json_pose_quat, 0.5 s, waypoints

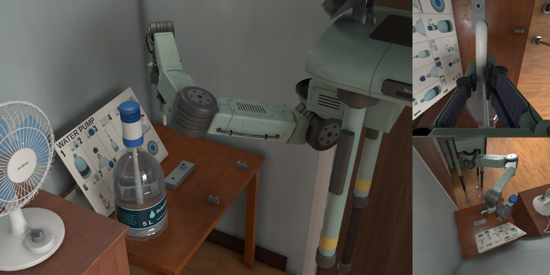R 708 42 341, 1 2 -100, -100 -5 -1, 9. Base. Camera -137 1087 1124, 46 -69 -56, -84 -55 -1
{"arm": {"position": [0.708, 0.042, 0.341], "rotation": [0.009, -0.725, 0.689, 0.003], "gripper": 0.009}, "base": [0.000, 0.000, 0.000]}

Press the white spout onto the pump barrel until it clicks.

{"arm": {"position": [0.693, 0.141, 0.475], "rotation": [0.001, -0.725, 0.689, 0.001], "gripper": 0.000}}
